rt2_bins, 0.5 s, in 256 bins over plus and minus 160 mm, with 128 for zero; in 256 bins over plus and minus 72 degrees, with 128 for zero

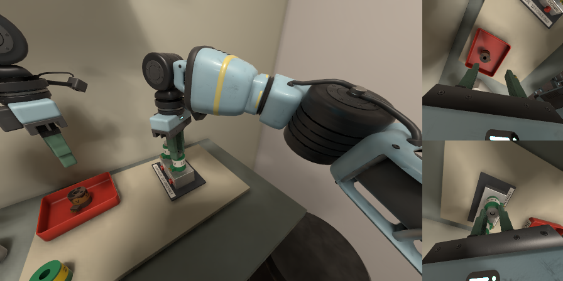R 591 16 130, 0 1 -100, -87 49 0, 25. L 551 254 181, -1 0 -100, -71 -71 1, 58. Base. Camera 247 -17 363, 85 -16 -51, -19 -98 0

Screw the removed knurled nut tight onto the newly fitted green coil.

0 128 128 129 128 128 27 220 128 128 128 128 128 128 120 128 128 128
